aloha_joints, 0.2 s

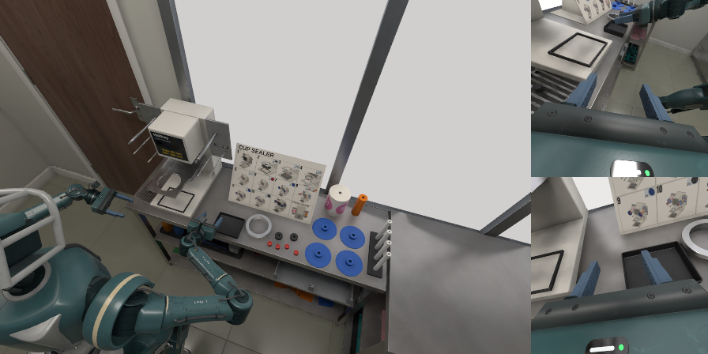R joints 41 56 -71 123 -9 -65 -96, 514 -217 54, 91 -2 -42, -2 -100 0, 70. L joints 21 57 -33 102 -55 55 -77, 431 165 71, 14 -93 -34, -99 -15 -1, 72. Torso joints 342. Base. Camera -14 -605 1077, 62 17 -76, 30 -95 3
[0.368, 1.001, -0.581, 1.788, -0.958, 0.964, -1.351, 0.66, 0.713, 0.969, -1.234, 2.142, -0.159, -1.140, -1.684, 0.63, 0.342, 0.000, 0.000, 0.000]

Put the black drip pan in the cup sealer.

[0.533, 0.867, -0.634, 1.561, -1.003, 1.076, -1.356, 0.33, 0.713, 0.970, -1.234, 2.144, -0.160, -1.140, -1.684, 0.27, 0.342, 0.000, 0.000, 0.000]
